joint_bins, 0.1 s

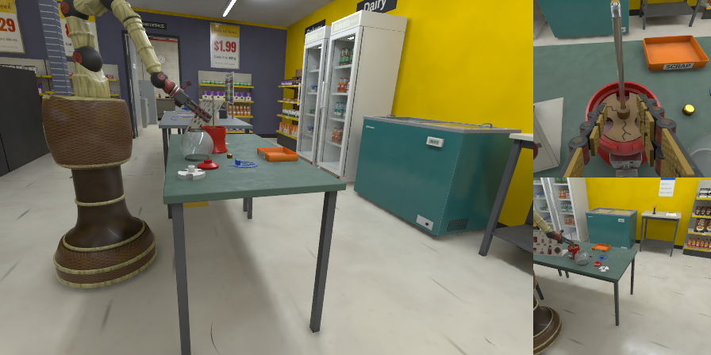R joints 37 -9 77 86 127 31 28, 572 -266 926, 78 -7 -62, -9 -100 -1, 41. Torso joints 251. Base. Camera 297 -1725 1050, 38 87 -29, 92 -39 4

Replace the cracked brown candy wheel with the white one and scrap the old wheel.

126 134 130 121 132 128 126 79 128 128 128 128
